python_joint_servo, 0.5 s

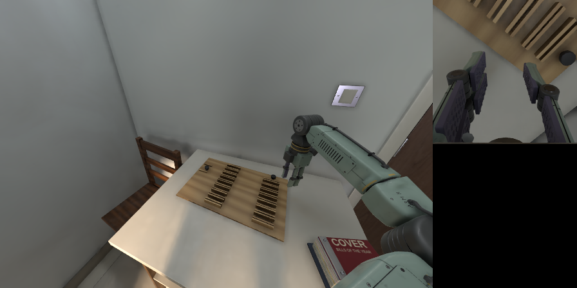R joints 63 101 -80 83 100 -100 -92, 757 -195 115, 0 1 -100, 91 42 0, 42. Torso joints 617. Base. Camera 245 18 551, 85 17 -50, 20 -98 0
arm.servo_j([1.100, 1.759, -1.403, 1.455, 1.751, -1.754, -1.612])
arm.gripper.move(0.042)
torso.move(0.617)
base.move(0.000, 0.000, 0.000)

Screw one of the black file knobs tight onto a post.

arm.servo_j([0.938, 1.726, -1.418, 1.256, 1.677, -1.759, -2.050])
